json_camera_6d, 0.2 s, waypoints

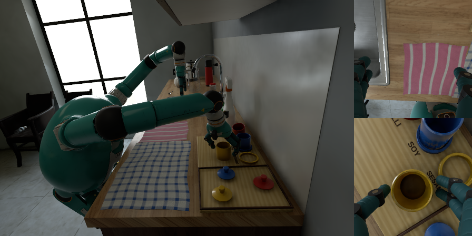R 182 118 744, 31 72 62, 83 12 -55, 72, tips 0 -45 145, 12 44 146, -12 44 146. L 32 -146 1073, 11 92 37, -7 38 -92, 126, tips 0 75 145, 12 -74 147, -12 -74 147. Base. Camera 456, -11 -92 -37
{"right": {"position": [0.182, 0.118, 0.744], "rotation": [0.469, -0.685, 0.558, 0.827, 0.118, -0.550], "gripper": 0.072, "thumb": [0.000, -0.045, 0.145], "index": [0.012, 0.044, 0.146], "middle": [-0.012, 0.044, 0.146]}, "left": {"position": [0.032, -0.146, 1.073], "rotation": [0.992, -0.072, -0.108, -0.073, 0.375, -0.924], "gripper": 0.126, "thumb": [0.000, 0.075, 0.145], "index": [0.012, -0.074, 0.147], "middle": [-0.012, -0.074, 0.147]}, "base": [0.000, 0.000, 0.000]}

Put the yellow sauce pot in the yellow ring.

{"right": {"position": [0.182, 0.118, 0.744], "rotation": [0.475, -0.685, 0.553, 0.822, 0.121, -0.557], "gripper": 0.054, "thumb": [0.000, -0.036, 0.145], "index": [0.012, 0.034, 0.147], "middle": [-0.012, 0.035, 0.147]}, "left": {"position": [0.032, -0.146, 1.073], "rotation": [0.992, -0.072, -0.108, -0.073, 0.375, -0.924], "gripper": 0.126, "thumb": [0.000, 0.075, 0.145], "index": [0.012, -0.074, 0.147], "middle": [-0.012, -0.074, 0.147]}, "base": [0.001, 0.001, 0.000]}
